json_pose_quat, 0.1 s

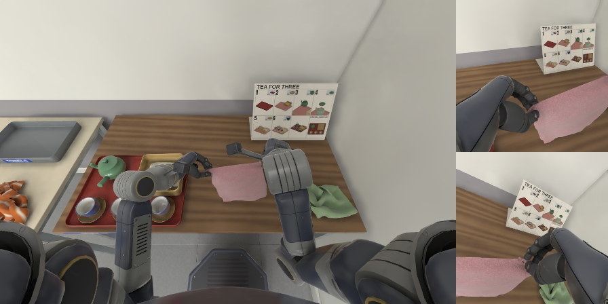R 382 -114 318, 13 6 -99, 93 -37 10, 0, tips 16 45 122, 24 57 125, 5 54 124, -10 43 56, -22 42 51. L 381 65 260, 1 -61 -79, -100 -1 -1, 0, tips 15 -43 123, 24 -57 125, 7 -56 124, -10 -43 56, -22 -41 51. Base. Head 0 54. Camera 105 0 765, 58 0 -81, 0 -100 0
{"right": {"position": [0.382, -0.114, 0.318], "rotation": [0.013, 0.824, 0.563, 0.068], "gripper": 0.000, "thumb": [0.016, 0.045, 0.122], "index": [0.024, 0.057, 0.125], "middle": [0.005, 0.054, 0.124], "ring": [-0.010, 0.043, 0.056], "little": [-0.022, 0.042, 0.051]}, "left": {"position": [0.381, 0.065, 0.260], "rotation": [0.226, 0.671, -0.667, 0.233], "gripper": 0.000, "thumb": [0.015, -0.043, 0.123], "index": [0.024, -0.057, 0.125], "middle": [0.007, -0.056, 0.124], "ring": [-0.010, -0.043, 0.056], "little": [-0.022, -0.041, 0.051]}, "base": [0.000, 0.000, 0.000], "head": [-0.002, 0.951]}

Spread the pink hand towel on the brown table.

{"right": {"position": [0.378, -0.111, 0.313], "rotation": [0.012, 0.848, 0.527, 0.053], "thumb": [0.018, 0.065, 0.112], "index": [0.021, 0.044, 0.120], "middle": [0.005, 0.044, 0.118]}, "left": {"position": [0.377, 0.072, 0.265], "rotation": [0.220, 0.673, -0.669, 0.227], "thumb": [0.018, -0.065, 0.112], "index": [0.021, -0.045, 0.120], "middle": [0.006, -0.045, 0.119], "little": [-0.021, -0.041, 0.051]}}
